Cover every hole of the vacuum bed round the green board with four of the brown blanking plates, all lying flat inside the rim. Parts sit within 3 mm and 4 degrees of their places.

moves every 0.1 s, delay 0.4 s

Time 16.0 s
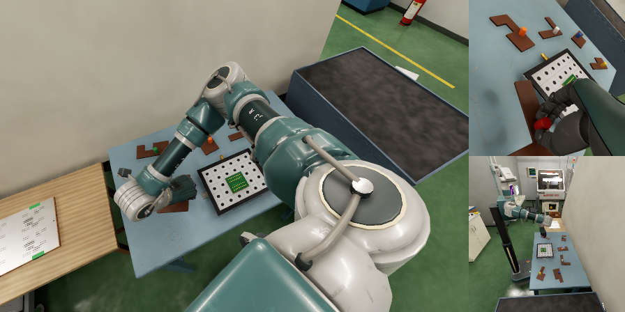C558 R458660310496600501572502569010t515532624i525557626m506557625r490541556l478541551e496576336 E456558

R538499499502533501500
R537499499502532501500
R533502498502528501500
R526505498501522501500
R517509498501515500500
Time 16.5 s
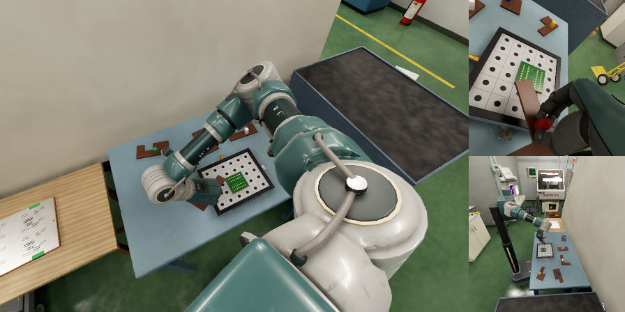C558 R479660310495600508599504516010t515532624i524557625m506557625r490543556l478542551e513578340 E456558

R508512499501508500500
R502512499500503500500
R500510499t503508498i498494498m500497499
R500506499
Rl501500501
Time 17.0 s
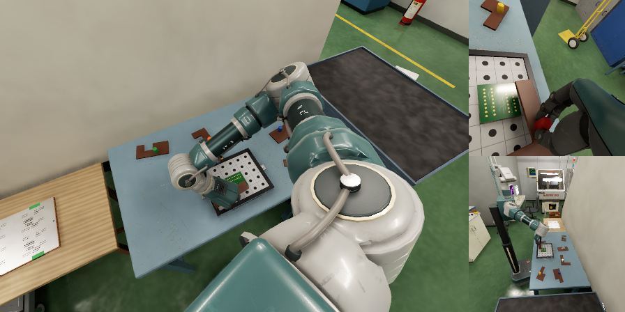C558 R492663310497599512597506476010t515532624i524557625m506557625r490543556l478542551e530579341 E456558

R500500498
hold
hold
hold
R503499499
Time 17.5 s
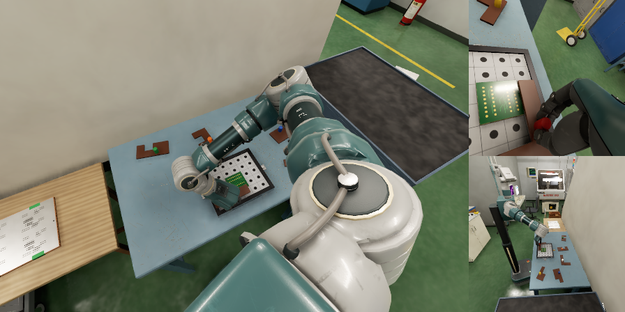C558 R493666310497599512597506475011t516532624i524558626m507557625r490543556l478542551e531581340 E456558

R505500499501499499500t500509498i499494498
R507500499
R506500499501499499500
R505502499
R502504499
R500505499
R499505498
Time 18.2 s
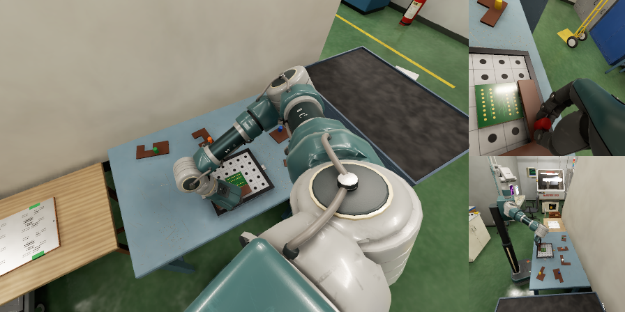C558 R494667310498599512597505476011t515531625i524558626m507557625r490543556l478542551e531581340 E456558

hold
R500501497
R500500496
R499500496
R499501499496500499500
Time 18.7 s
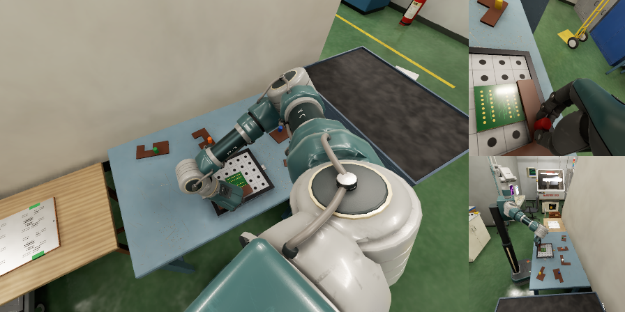C558 R496669310499599513597504476011t515532625i524558626m507557625r490543556l478542551e532582339 E456558

R499502501491500498500
R499503502490500498500
R499502502493500499500
R499502501t501511497i498493498
Rt501512497m499496499
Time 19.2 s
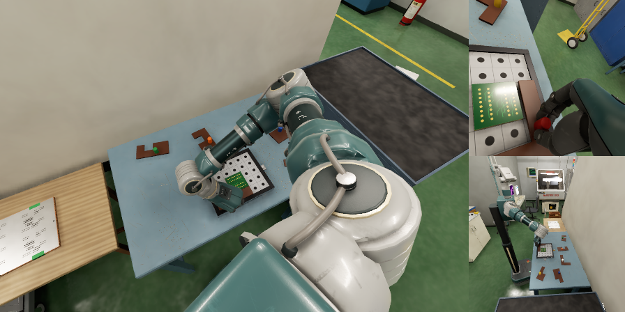C558 R495669310499599511597504476011t516532625i524558626m507557625r490543556l478542551e531582339 E456558

Ri498492497
Rm500496498
hold
R500499499502500501500
R500497499503500501500
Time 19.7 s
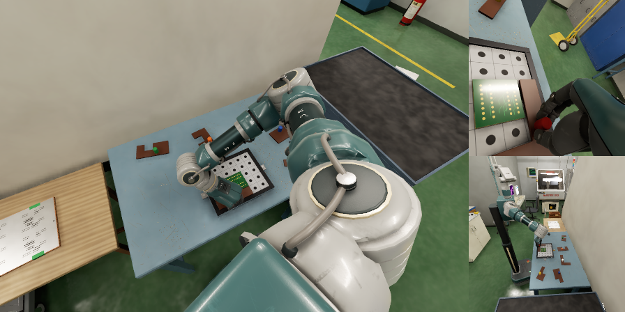C558 R495670311501600500597499476010t516532625i524558626m506557625r490543556l478542551e532582340 E456558

R500495498505500501500
R501494498506499502500t500508498i499494498m500497499
R501495498505499502500
R501497499504499501500
hold
hold
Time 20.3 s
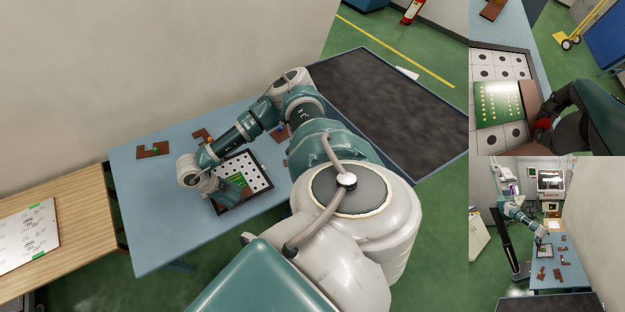C558 R495669310500600505597502476011t515532625i524558625m507557625r490543556l478542551e532581339 E456558

hold
R501498498500503501500
R501497498501506502500
R501500498
R500503498t501509497
R500504498t501510497i499493498m499496499
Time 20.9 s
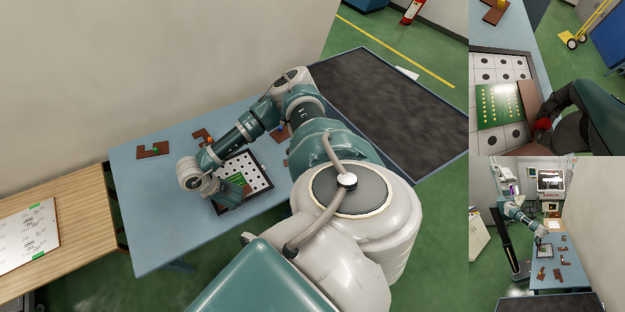C558 R495668311498600510597504477011t515532625i524558626m507557625r490543556l478542551e533581340 E456558

R499503498t502512496m499495498
R499502497i498492497
R500502497
R500502498498500500500i498492497
R500502499497500500500e500497501
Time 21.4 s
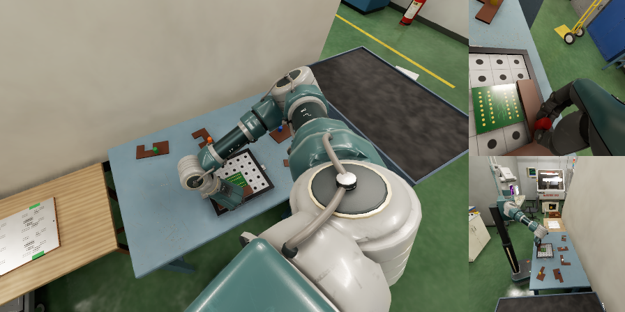C558 R496668311497599511596506472011t515532625i524558626m506557625r490543556l478542551e534581340 E456558

R499502500495500500500
R499502500494500499500
R499501500
hold
hold
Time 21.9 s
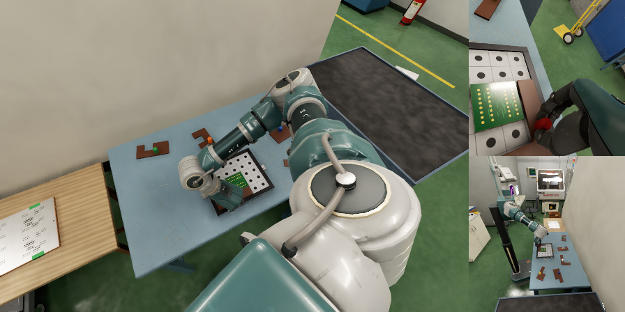C558 R495670310497600508596505472010t515532624i524557625m506556625r490543556l478542551e533581339 E456558

Rt500506499i499496499m500498499
R500499499t500499500i500499500m500499500
Ri500501500m500501500
Rt500498500i500502500m500502500
Rt500498500i500502500m500503500
R500499498t500498500i500503500m500503500
